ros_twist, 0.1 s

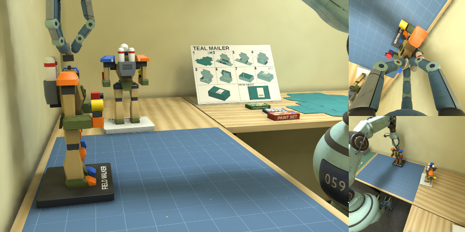R 568 -252 1077, 0 0 -100, 97 -24 0, 11, tips 0 -12 147, 12 7 147, -14 8 146. Base. Camera 697 442 1099, -45 -86 -23, -89 46 0

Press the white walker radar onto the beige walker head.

twist: {linear: {x: -0.005, y: -0.001, z: -0.006}, angular: {x: -0.02, y: -0.13, z: 0.00}}
gripper: {position: 0.000}
thumb: {thumb_x: 0.000, thumb_y: 0.000, thumb_z: 0.000}
index: {index_x: 0.000, index_y: 0.000, index_z: 0.000}
middle: {middle_x: 0.000, middle_y: 0.000, middle_z: 0.000}
cmd_vel: {linear: {x: 0.000, y: 0.000}, angular: {z: 0.00}}
